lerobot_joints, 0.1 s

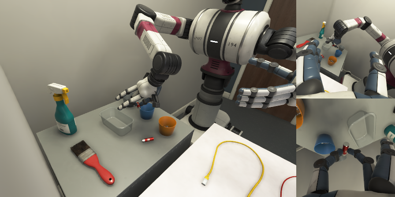R joints 108 6 65 80 91 95 -89, 579 -95 125, 7 -48 -87, 93 -29 23, 10, tips 0 -16 145, 23 90 139, 0 12 146, -23 90 138. L joints 146 85 34 114 1 -51 17, 474 238 331, 20 -98 -9, -89 -22 41, 126, tips 0 76 145, 23 -74 147, 0 -74 147, -23 -74 147. Torso joints 183. Camera 944 308 480, -62 -59 -52, -71 70 6
{"right_j1.pos": 108.5, "right_j2.pos": 6.0, "right_j3.pos": 65.4, "right_j4.pos": 79.7, "right_j5.pos": 91.4, "right_j6.pos": 95.0, "right_j7.pos": -88.9, "right_grip.pos": 8, "right_thumb_x.pos": 0.0, "right_thumb_y.pos": -15.9, "right_thumb_z.pos": 145.1, "right_index_x.pos": 23.0, "right_index_y.pos": 89.5, "right_index_z.pos": 139.0, "right_middle_x.pos": 0.0, "right_middle_y.pos": 11.6, "right_middle_z.pos": 146.5, "right_ring_x.pos": -23.0, "right_ring_y.pos": 89.6, "right_ring_z.pos": 138.5, "left_j1.pos": 146.3, "left_j2.pos": 85.1, "left_j3.pos": 33.6, "left_j4.pos": 114.2, "left_j5.pos": 0.8, "left_j6.pos": -51.1, "left_j7.pos": 16.8, "left_grip.pos": 100, "left_thumb_x.pos": 0.0, "left_thumb_y.pos": 75.7, "left_thumb_z.pos": 144.9, "left_index_x.pos": 23.0, "left_index_y.pos": -74.1, "left_index_z.pos": 146.5, "left_middle_x.pos": 0.0, "left_middle_y.pos": -74.1, "left_middle_z.pos": 146.5, "left_ring_x.pos": -23.0, "left_ring_y.pos": -74.1, "left_ring_z.pos": 146.5, "t1.pos": 183.0}

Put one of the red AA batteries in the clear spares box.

{"right_j1.pos": 108.8, "right_j2.pos": 6.6, "right_j3.pos": 64.6, "right_j4.pos": 78.6, "right_j5.pos": 91.3, "right_j6.pos": 95.7, "right_j7.pos": -81.8, "right_grip.pos": 0, "right_thumb_x.pos": 0.0, "right_thumb_y.pos": -12.7, "right_thumb_z.pos": 144.0, "right_index_x.pos": 23.0, "right_index_y.pos": 89.6, "right_index_z.pos": 138.9, "right_middle_x.pos": 0.0, "right_middle_y.pos": 7.1, "right_middle_z.pos": 144.6, "right_ring_x.pos": -23.0, "right_ring_y.pos": 89.7, "right_ring_z.pos": 138.4, "left_j1.pos": 146.3, "left_j2.pos": 85.1, "left_j3.pos": 33.6, "left_j4.pos": 114.2, "left_j5.pos": 0.7, "left_j6.pos": -51.1, "left_j7.pos": 16.9, "left_grip.pos": 100, "left_thumb_x.pos": 0.0, "left_thumb_y.pos": 75.7, "left_thumb_z.pos": 144.9, "left_index_x.pos": 23.0, "left_index_y.pos": -74.1, "left_index_z.pos": 146.5, "left_middle_x.pos": 0.0, "left_middle_y.pos": -74.1, "left_middle_z.pos": 146.5, "left_ring_x.pos": -23.0, "left_ring_y.pos": -74.1, "left_ring_z.pos": 146.5, "t1.pos": 183.0}
